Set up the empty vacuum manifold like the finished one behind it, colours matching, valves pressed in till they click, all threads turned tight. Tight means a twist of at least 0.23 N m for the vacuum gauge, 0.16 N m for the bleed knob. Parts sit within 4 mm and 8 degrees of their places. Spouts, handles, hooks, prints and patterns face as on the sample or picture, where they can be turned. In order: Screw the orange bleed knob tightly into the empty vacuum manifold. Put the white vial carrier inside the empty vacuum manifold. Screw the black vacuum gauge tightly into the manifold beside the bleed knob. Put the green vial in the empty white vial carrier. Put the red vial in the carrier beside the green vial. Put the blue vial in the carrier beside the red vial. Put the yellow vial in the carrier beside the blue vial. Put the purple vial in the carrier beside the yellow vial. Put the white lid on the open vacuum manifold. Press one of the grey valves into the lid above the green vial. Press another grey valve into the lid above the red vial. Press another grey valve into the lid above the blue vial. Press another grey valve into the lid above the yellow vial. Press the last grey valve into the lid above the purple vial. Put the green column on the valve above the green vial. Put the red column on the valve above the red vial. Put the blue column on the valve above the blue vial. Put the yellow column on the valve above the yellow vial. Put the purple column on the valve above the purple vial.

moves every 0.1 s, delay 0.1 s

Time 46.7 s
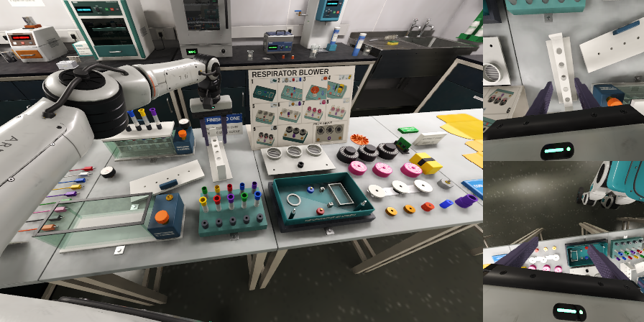C545 R603538277500600500401500515128e631505216 L474604378500600500403500476056e441530311 E509546

L500506500500499500500
L500512499
L500520498500499500500
L500526499
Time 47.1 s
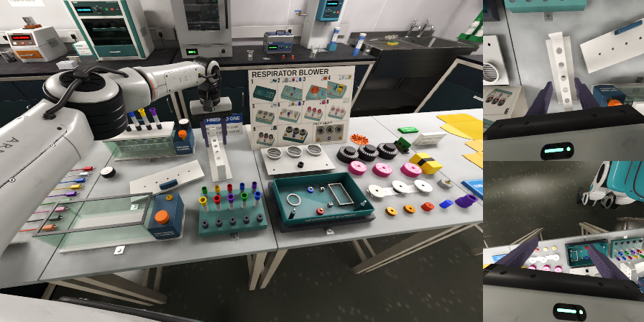C545 R603538277500600500401500515128e631505216 L474607378500600500403500475056e441531311 E509546

L500528500
L500527500
L500521500
L500515500500500500470
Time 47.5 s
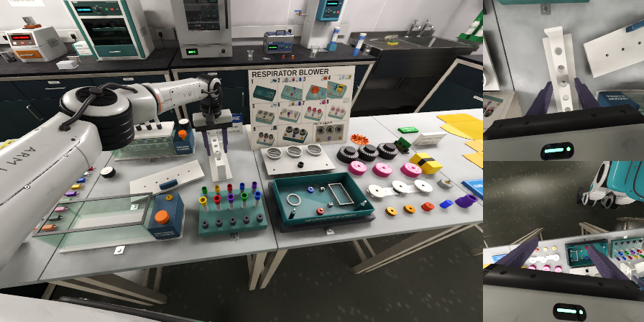C545 R603538277500600500401500515128e631505216 L474618378500600500403500475056e442537311 E509546

L500508500
hold
hold
hold
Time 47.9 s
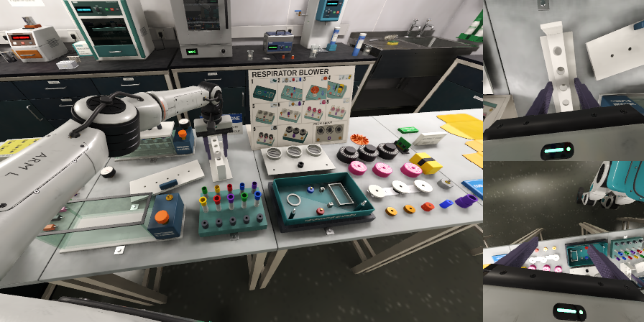C545 R603538277500600500401500515128e631505216 L474622378500600500403500475046e443540311 E509546

hold
L500498500
L500492500500500500495
L500481500
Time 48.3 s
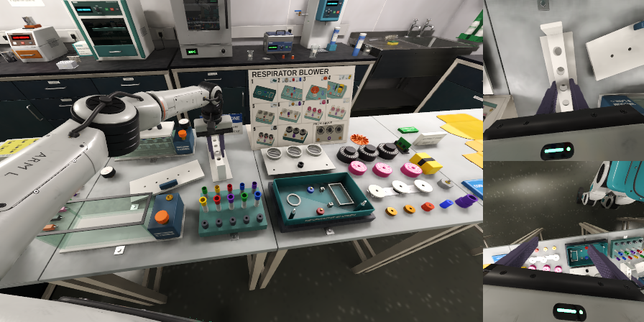C545 R603538277500600500401500515128e631505216 L474622377500600500403500475030e443540311 E509546

L498464498
L495450494
L489443488e471461497
L482443481500499500500e462461493
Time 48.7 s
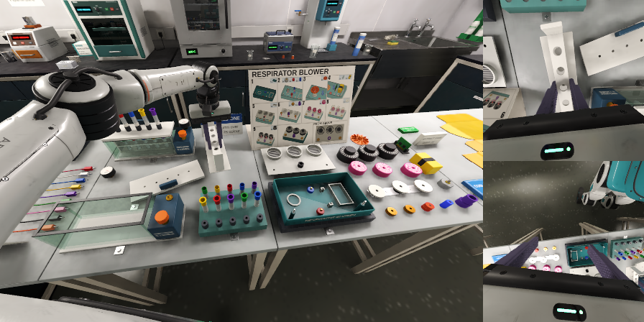C545 R603538277500600500401500515128e631505216 L472605376500600501403500475030e437531311 E509546

L474450473500496500500e452465487
L468459465499491499500e447469481
L462472459499482499500
L459482456499474500500
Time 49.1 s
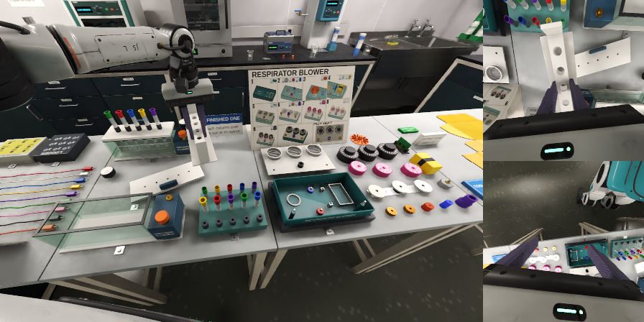C545 R603538277500600500401500515128e631505216 L461585363500600502406501465030e417515305 E509546

L456491454498471500500
L456498453498470500500
L456504453499470500500
L456506453499470500500e454510458
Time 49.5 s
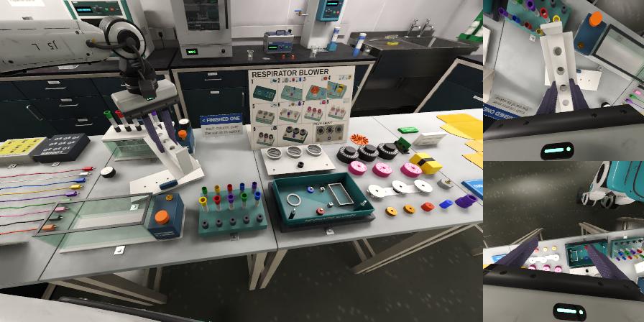C545 R603538277500600500401500515128e631505216 L442582343500600501430501428030e392511290 E509546

L456508453499470500500e458514455
L457509453499470500500
L457510453499470500500
L456511454498470500500
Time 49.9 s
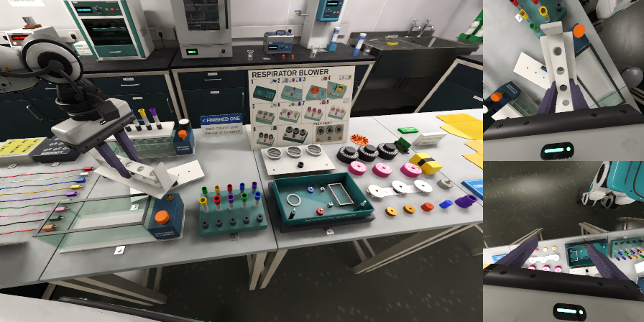C545 R603538277500600500401500515128e631505216 L423586322500600502468501405030e373518270 E509546

L459512457498471500500
L464513462499474501500
L476515474499482501500
L488515487499491501500
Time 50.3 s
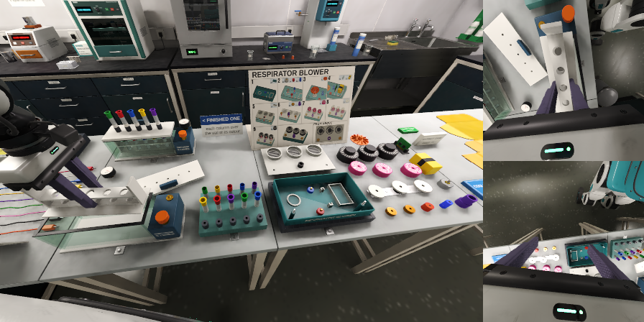C545 R603538277500600500401500515128e631505216 L407591305500600501508501400030e363536247 E509546

L495509496
hold
hold
hold
L500503500500499500500
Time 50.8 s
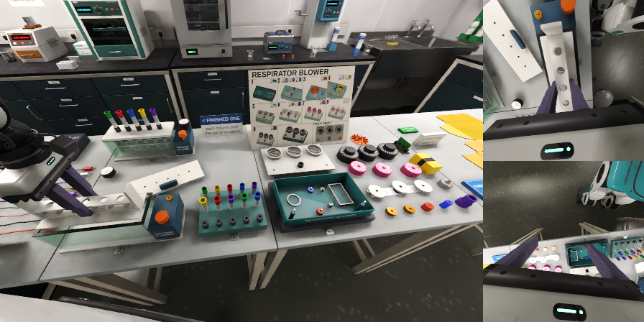C545 R603538277500600500401500515128e631505216 L405595303499600500513500401030e363539242 E509546

L500507500
L499509500
L500510500
L500517500
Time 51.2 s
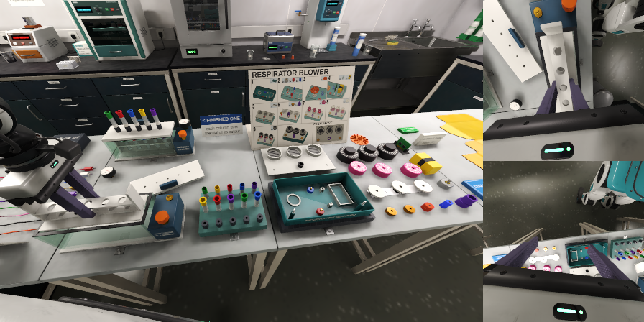C545 R603538277500600500401500515128e631505216 L405597303499600500513500401030e363540242 E509546

L500524500
L500531499
L500534500
L500532500
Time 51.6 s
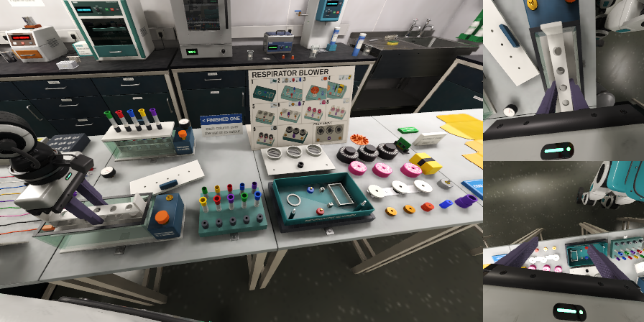C545 R603538277500600500401500515128e631505216 L405608303499600500513500401030e363540241 E509546

L500525500
L500516500
L500509500
hold
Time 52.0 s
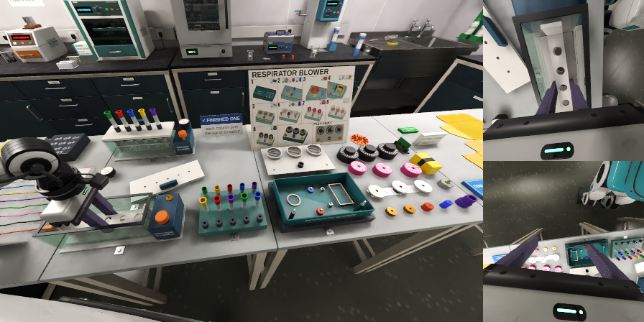C545 R603538277500600500401500515128e631505216 L405620303499600500514500401030e363539243 E509546

hold
hold
L500500500500500500510
L500500500500500500508
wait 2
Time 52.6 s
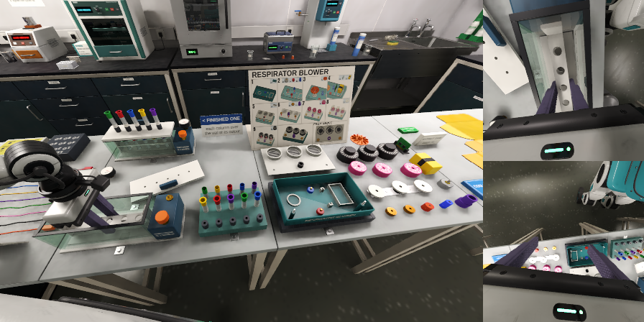C545 R603538277500600500401500515128e631505216 L405621303500600500513500401036e363539243 E509546

L500496500
L500488500
L500473500
L500456500
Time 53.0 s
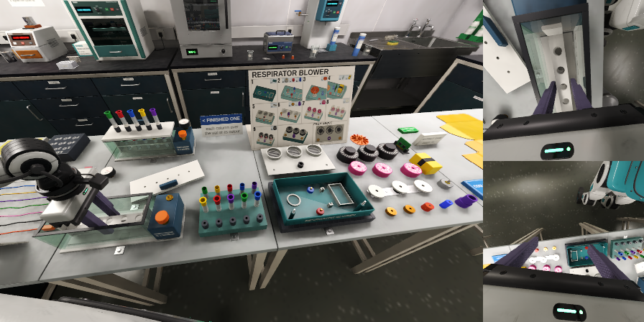C545 R603538277500600500401500515128e631505216 L405618303499600500513500401038e363539242 E509546

L496451507500496500530
L487456520500490500500
L478471535499484500500
L471490547499480500500
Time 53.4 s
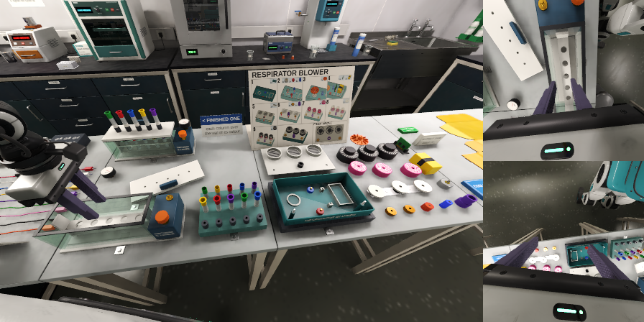C545 R603538277500600500401500515128e631505216 L402599307500600501520501402038e363538243 E509546

L467504553500479500500
L466511555500479501500
L466515554500478501500
L466518554501478501500
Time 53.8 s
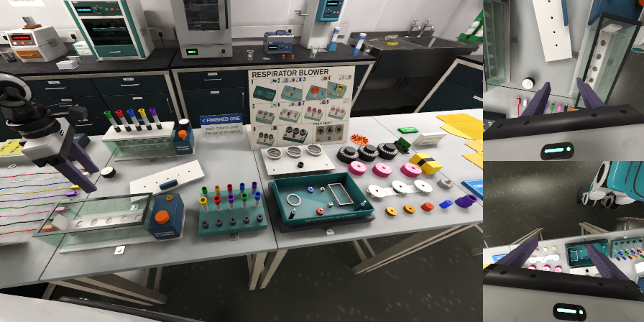C545 R603538277500600500401500515128e631505216 L389598329500600499549499413068e366531258 E509546

L467522551501479501500
L470526546501480501500
L477526534502485502500
L488523518502491502500
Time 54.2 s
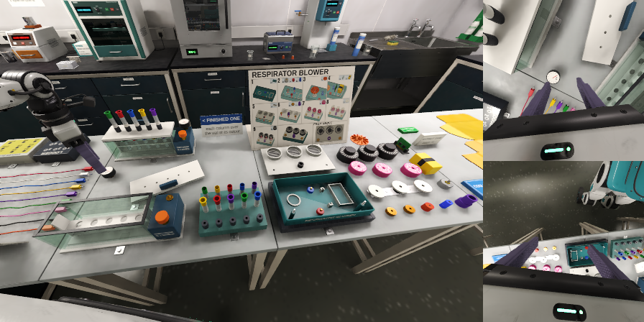C545 R603538277500600500401500515128e631505216 L375607350501600498574498433068e376528277 E509546

L495517506501496501500
hold
L499502501
hold
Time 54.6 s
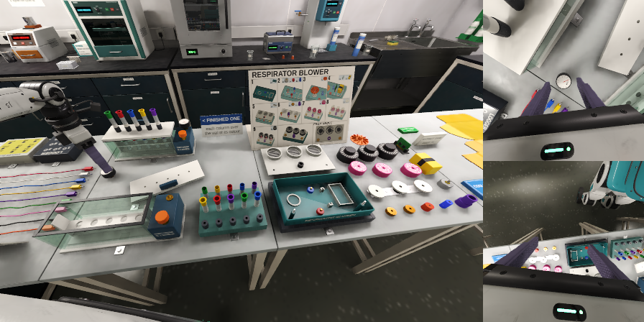C545 R603538277500600500401500515128e631505216 L372614355500600499580499440068e379531282 E509546

hold
L499502499500498500500
L499503499500496500500
L500505499500492500500
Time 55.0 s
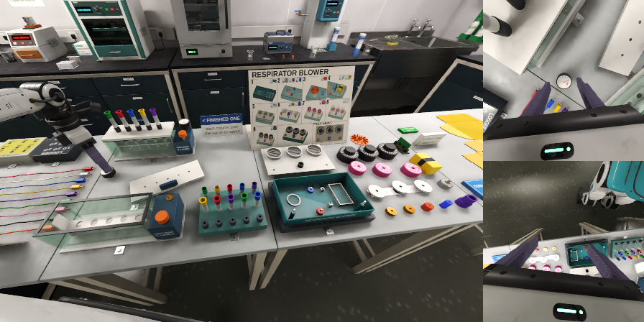C545 R603538277500600500401500515128e631505216 L372614355500600500581500441068e379531282 E509546

L500508499500489500500
L499512498500490500500
L499515499500493500500
L500516500
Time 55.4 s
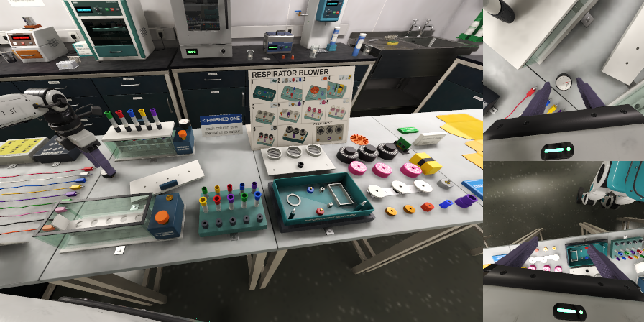C545 R603538277500600500401500515128e631505216 L371618354500600500588500453068e379532282 E509546

L501514500500499500474
L500508500
hold
hold
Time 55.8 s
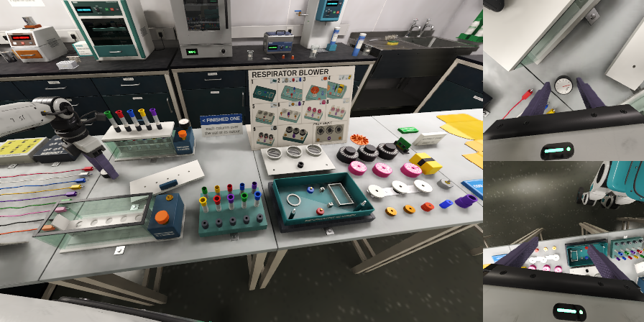C545 R603538277500600500401500515128e631505216 L372623354500600499589500455059e380535283 E509546

hold
L500500500
L500499500500501500500
L501494499500503500497
L504488498500507500500
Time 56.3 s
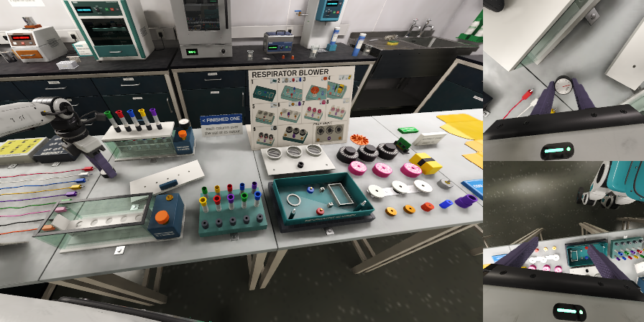C545 R603538277500600500401500515128e631505216 L372623354500600499589500454044e380535283 E509546

L514482494500517500500
L523480489500527500500
L529480485500532500500e489490484
L532481484500534500500e491490486
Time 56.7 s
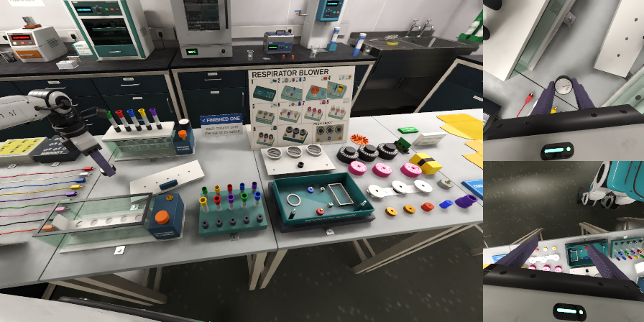C545 R603538277500600500401500515128e631505216 L377616352500600500575500434044e377532279 E509546

L533482483500535500500
L534483483499535500500
L535485482499535499500
L535485483499535499500
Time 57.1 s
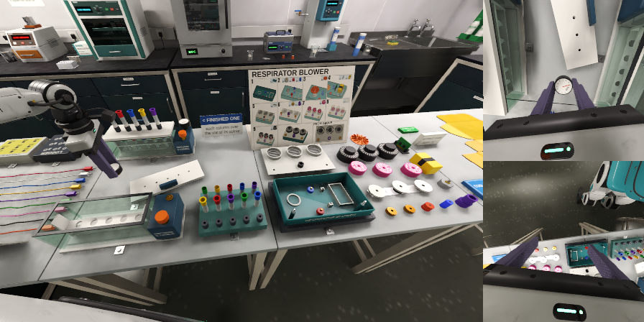C545 R603538277500600500401500515128e631505216 L392608344499600500531501405044e373528273 E509546

L534485482499535500500
L535485483500535500500
L535486483500535499500
L535487482499534499500e502492502
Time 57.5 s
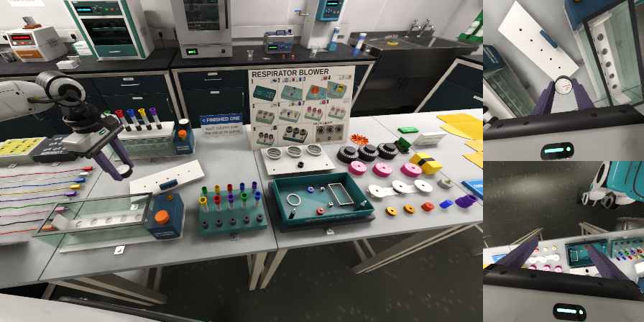C545 R603538277500600500401500515128e631505216 L407602337499600501477501403044e372527271 E509546

L535487482499534500500
L535487483499535500500
L536489482499535499500
L536490482499535499500
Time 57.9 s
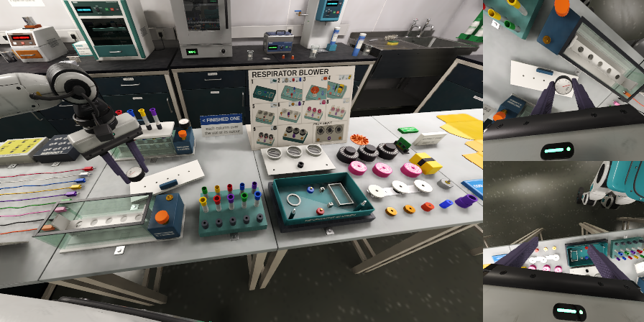C545 R603538277500600500401500515128e631505216 L423596329499600501431500428044e373525273 E509546

L536492482500535500500
L536495482500535500500
L533502483499533500500e511493514
L527508486499529499500e510495512
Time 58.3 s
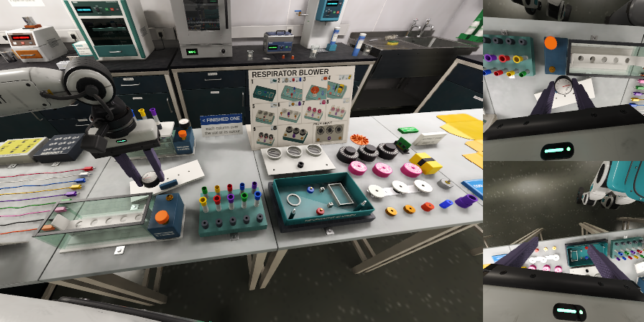C545 R603538277500600500401500515128e631505216 L439593321499600501403500474044e377522278 E509546

L516512492500519499500
L507514497500510500500
L502509499
hold
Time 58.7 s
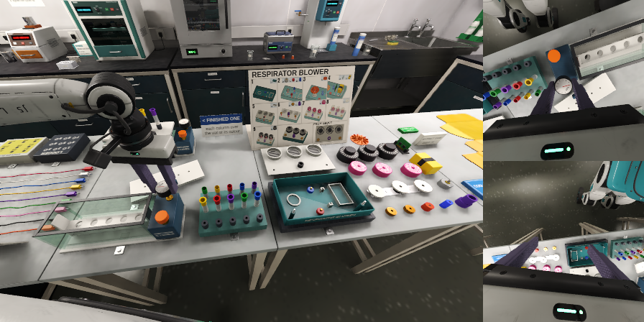C545 R603538277500600500401500515128e631505216 L447597317500600500400500505044e381522282 E509546

hold
hold
L499502501
L498505501
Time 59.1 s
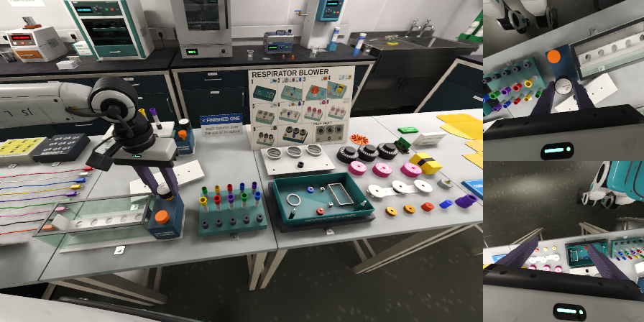C545 R603538277500600500401500515128e631505216 L447598317500600500400500506044e381522282 E509546

L499506500500499500500
L500506499
hold
L500501500
